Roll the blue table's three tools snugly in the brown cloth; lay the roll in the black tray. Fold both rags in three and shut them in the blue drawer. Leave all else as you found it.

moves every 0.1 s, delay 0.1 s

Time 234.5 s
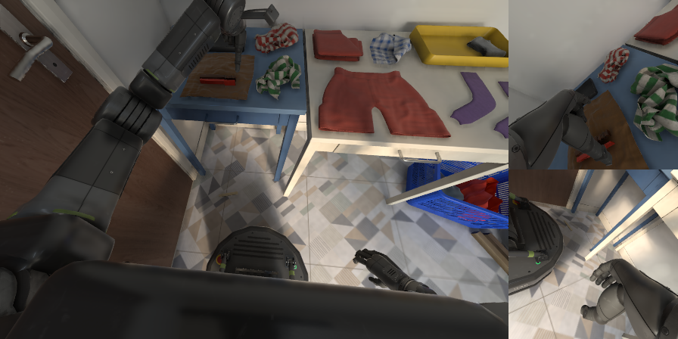C565 R596678231504600493450509586050t515514624i521579625m504579625r487579622l473582610e637556212 L487588393494599514492514401072t515512623i515394624m506457574r490460566l479461560e434570310 E505555

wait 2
L497500498
L494502497501500499500
L489505495503499499500
L484507493504498498500
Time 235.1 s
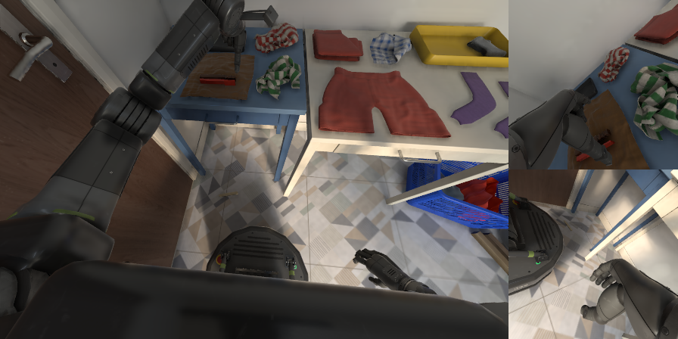C565 R596678231504600493450509586050t515514624i521579625m504579625r487579622l473582610e637556212 L487588393494599515492514401072t515512623i515394624m506457574r490460566l479461560e433570310 E505555

L479510489505498498500
L475511485506498498500
L473512480507498498500
L471512474508498497500
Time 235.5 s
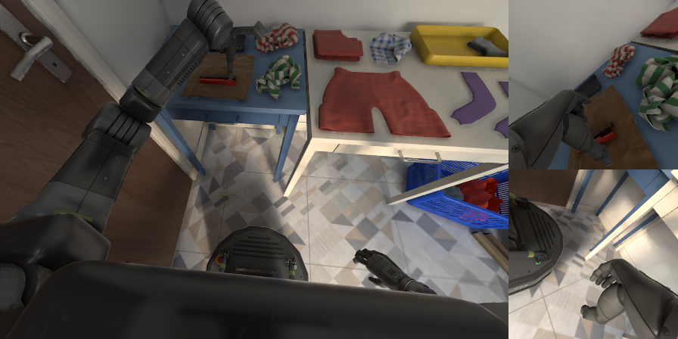C565 R596678231504600493450509586050t515514624i521579625m504579625r487579622l473582610e637556212 L480592389496598521495521402072t515512623i515394624m506457574r490460566l479461560e424577306 E505555

L471510469509499497500
L471508465509499498500
L473506461509500499500
L477503458509501499500
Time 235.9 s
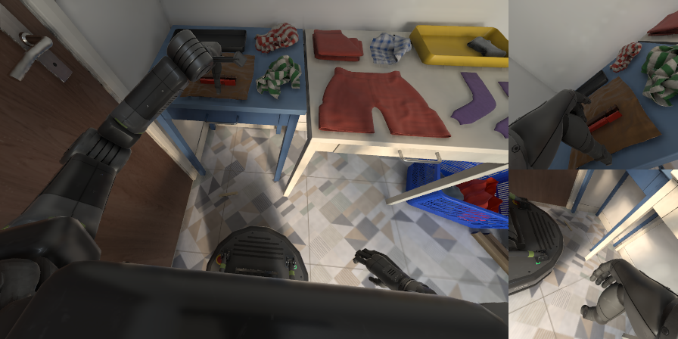C565 R596678231504600493450509586050t515514624i521579625m504579625r487579622l473582610e637556212 L469596379499595533498533405072t515512623i515394624m506457574r490460566l479461560e408585295 E505555

L482501456508502499500
L485499456507503499500
L488497458506503499500
L492497463505503499500
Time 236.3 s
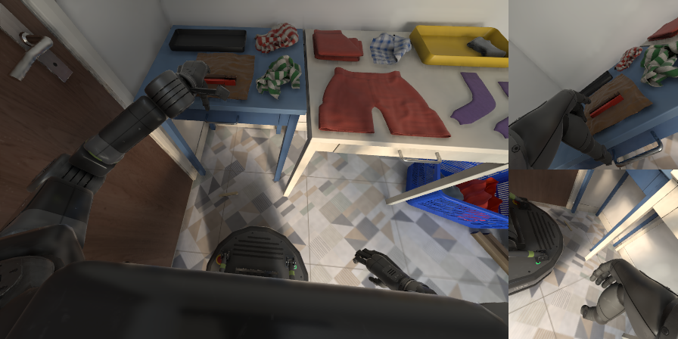C565 R596678231504600493450508586050t515514624i521579625m504579625r487579622l473582610e637556212 L461597362501590544496544410072t515512623i515394624m506457574r490460566l479461560e394589282 E505555

L495496468504503499500
L497497475503503499500
L498497484
L499499492501501500500
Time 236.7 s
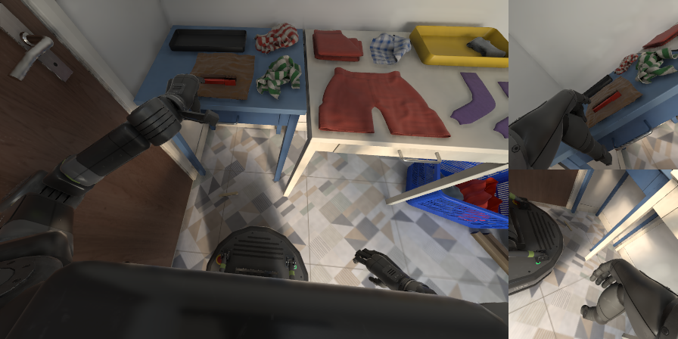C565 R596678231504600493450508586050t515514624i521579625m504579625r487579622l473582610e637556212 L459595350504587549493549413072t515512623i515394624m506457574r490460566l479461560e386589273 E505555

L499499498
hold
hold
hold
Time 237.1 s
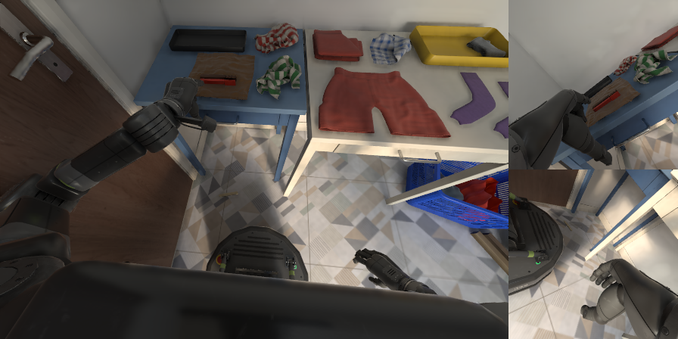C565 R596678231504600493450508586050t515514624i521579625m504579625r487579622l473582610e637556212 L459595347504587550492550414072t515512623i515394624m506457574r490460566l479461560e385589271 E505555

hold
L500500501
hold
L499500501
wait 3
L500500500e504507498
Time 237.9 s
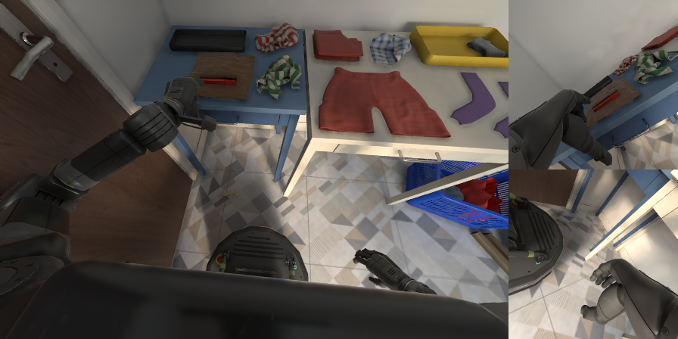C565 R596678231504600493450508586050t515514624i521579625m504579625r487579622l473582610e637556212 L459595348504587550492550414072t515512623i515394624m506457574r490460566l479461560e385589272 E505555

Le511521494
Le519532491
Le524537489
Le528537488
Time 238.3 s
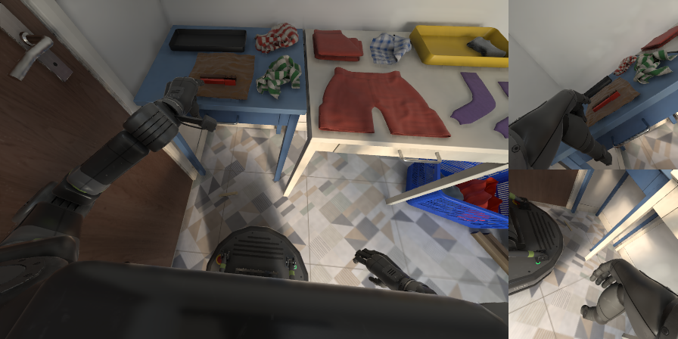C565 R596677231504600493450508586050t515514624i521579625m504579625r487579622l473582610e637556212 L459595348505587550492550414072t515512623i515394624m506457574r490460566l479461560e389595270 E505555

Le532536488
Le536535488
Le541534488
Le544531488
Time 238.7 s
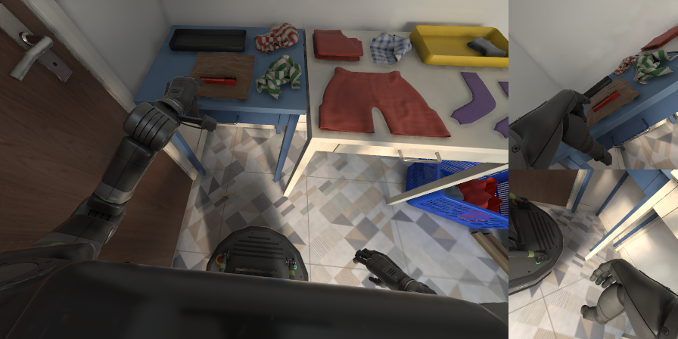C565 R596677231504600493450508586050t515514624i521579625m504579625r487579622l473582610e637556212 L459595348505587550492550414072t515512623i515394624m506457574r490460566l479461560e401609265 E505555

Le546528488
Le549525489
Le545519491
hold
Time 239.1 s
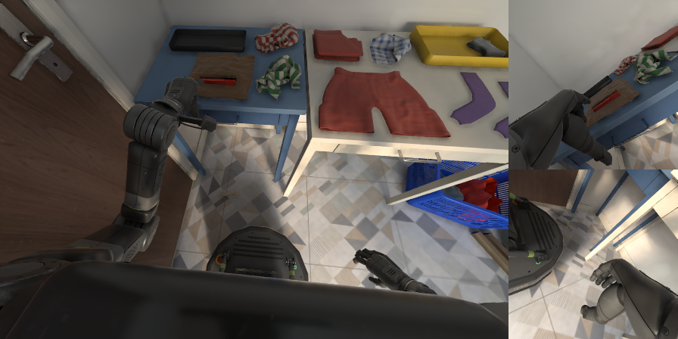C565 R596678231504600493450508586050t515514624i521579625m504579625r487579622l473582610e637556212 L459595348505587550492550414072t515512623i515394624m506457574r490460566l479461560e418621260 E505555

hold
hold
hold
hold
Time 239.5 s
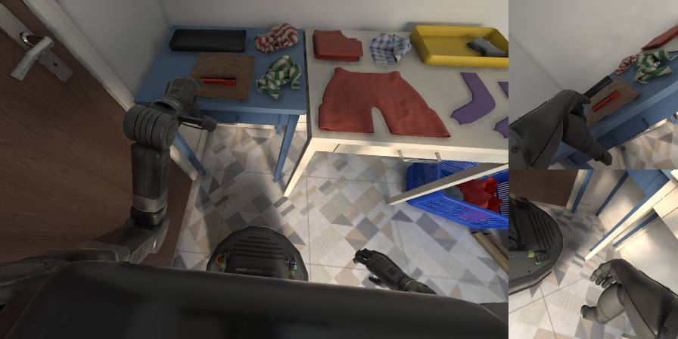C565 R596678231504600493450508586050t515514624i521579625m504579625r487579622l473582610e637556212 L459595348504587550492550414072t515512623i515394624m506457574r490460566l479461560e425623259 E505555

L497519493498500500500t500497501i500503501
L495538486496500500500t500492502i500508502
L493551480495500500500t500488501i500511501
L494550480495500500500t500488500i500512500
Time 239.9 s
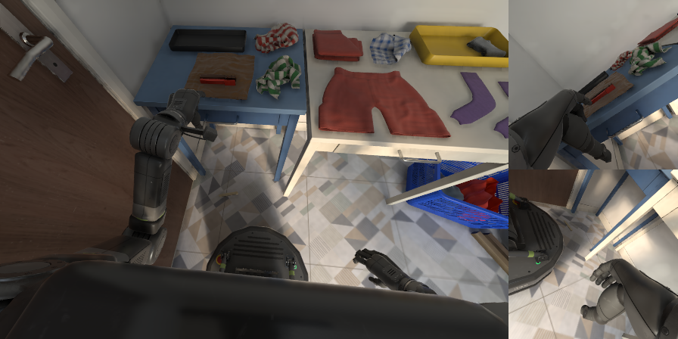C565 R596678231504600493450508586050t515514624i521579625m504579625r487579622l473582610e637556212 L458605344504588547492547412063t515507625i515400625m506457574r490460566l479461560e423625253 E505555

L494551480495500500500t500491498i500512493
L494551481495500501500t500492493i500513485
L493550481495500501500t501489485i501511484
L494549481494500500500t501490485i501510490
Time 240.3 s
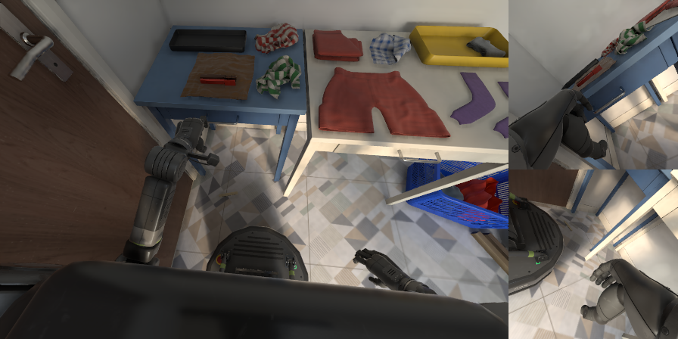C565 R596678231504600493450508586050t515514624i521579625m504579625r487579622l473582610e637556212 L456625336504591541492541409039t515492620i515419614m506457574r490460566l479461560e421627234 E505555

L494548482494500500500t501490489i501509496
L496545484494500500500i500503499
L496545484494500501500t500497498i501503500
L497545484494500501500t500496500
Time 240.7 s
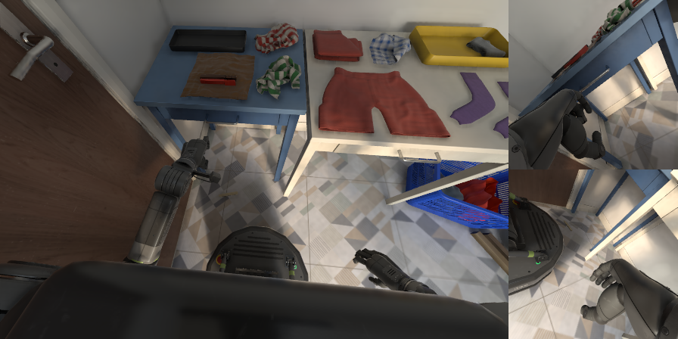C565 R596678231504600493450508586050t515514624i521579625m504579625r487579622l473582610e637556212 L454643329503594534492534406023t517481606i517428607m506457574r490460566l479461560e420626221 E505555

L496545483494500501500i500502500
L496545483494500500500t500501500
L496544484494500500500t500496499i500505499m500500498r500499498l500500498
L497544484494500500500t500500499i500501500m500499500r500499500l500500499
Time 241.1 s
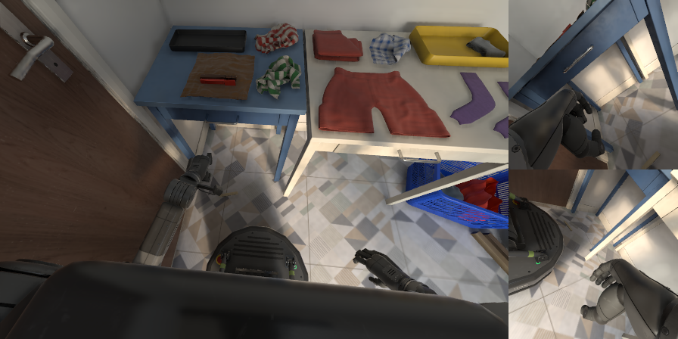C565 R596678231504600493450508586050t515514624i521579625m504579625r487579622l473582610e637556212 L453661322502596526491526404020t517479606i517430607m506457574r490460566l479461560e420624214 E505555

L497544484494500501500t500496499i500503499m500500499r500500499l500500499
L497544483494500501500t500500501i499497501m500500501r500500501l500500501
L496545483494500501500
L496544483494499500500r500500501
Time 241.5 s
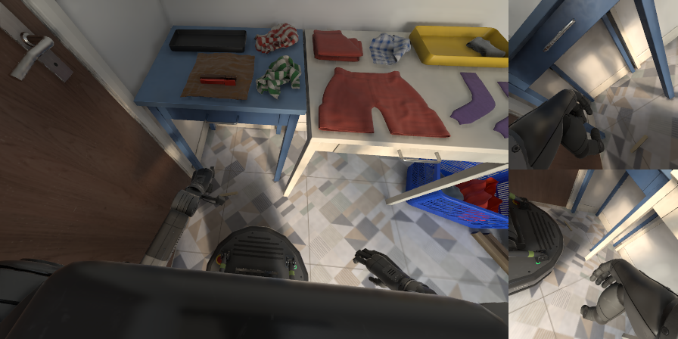C565 R596678231504600493450508586050t515514624i521579625m504579625r487579622l473582610e637556212 L452678315501598518491519402017t517476606i517431608m506456574r490460565l479461559e422624210 E505555

L495542483494497500500t500501500i500499500
L493540481495495500500
L492538480496494500500e507500494
L491538479496493500500e501499497
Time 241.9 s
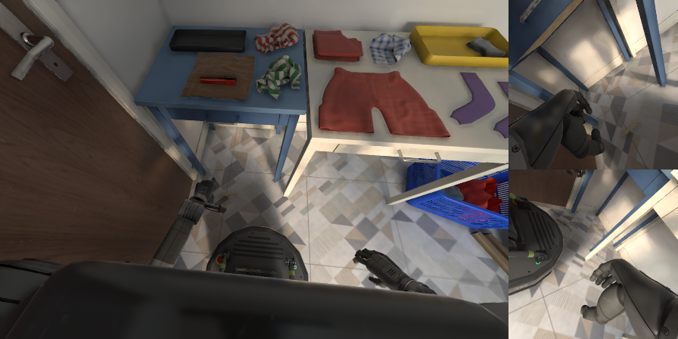C565 R596678231504600493450508586050t515514624i521579625m504579625r487579622l473582610e637556212 L450695308501599512495512401019t516477607i517429608m506456574r490460566l479461560e425624208 E505555

L491537480496493500500e501500500
L492537480496493500500
L492538480495493499500
L491538480495493500500
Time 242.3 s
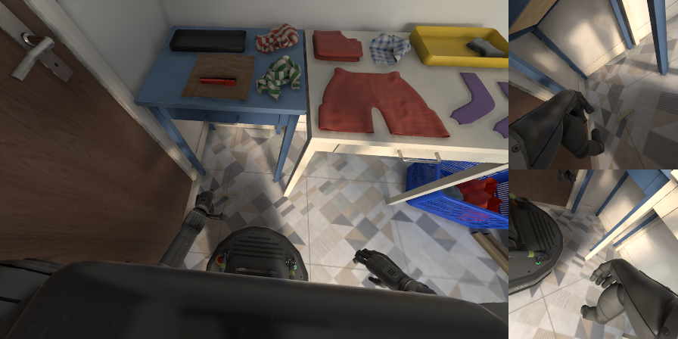C565 R596678232504600493450508586050t515514624i521579625m504579625r487579622l473582610e637556212 L446710299500600506505506400019t516477607i517429608m506456574r490460566l479461560e427624207 E505555

L491538481496493500500
L493536481496494500500
L495523487
L498509495
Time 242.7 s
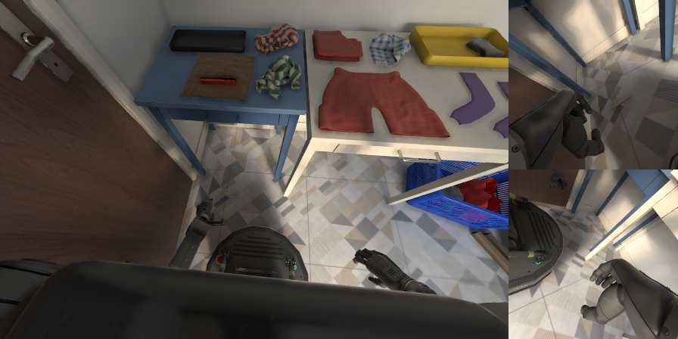C565 R596678232504600493450508586050t515514624i521579625m504579625r487579622l473582610e637556212 L443724291500600500513500401019t516477607i517429608m506456574r490460566l479461560e435626208 E505555

hold
hold
hold
B503500500
B513500500
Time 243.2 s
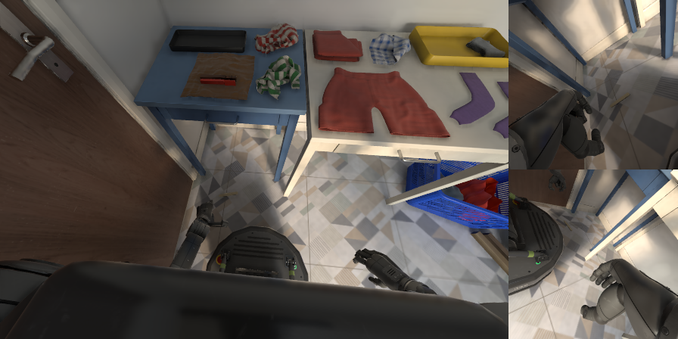C565 R596678232504600493450508586050t515514624i521579625m504579625r487579622l473582610e637556212 L443725291500600500514500401019t516477607i517429608m506456574r490460566l479461560e437626208 E505555

B528500500
B543500500
B554500500
B561500499
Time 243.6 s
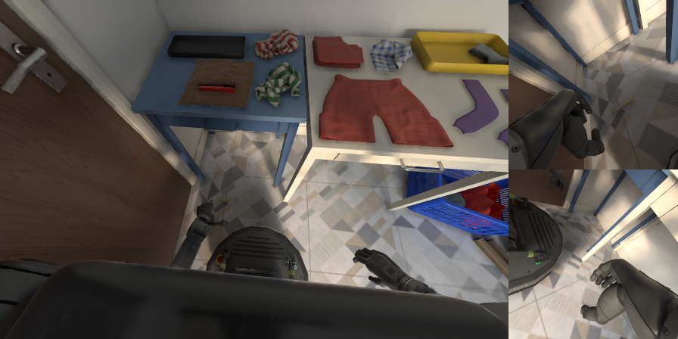C565 R596678233504600493450508586050t515514624i521579625m504579625r487579622l473582610e637556211 L443725292500600500514500401019t516477607i517429608m506456574r490460566l479461560e437626207 E505555

L499500500 B564500499
B562500500
B557500500
B545500500
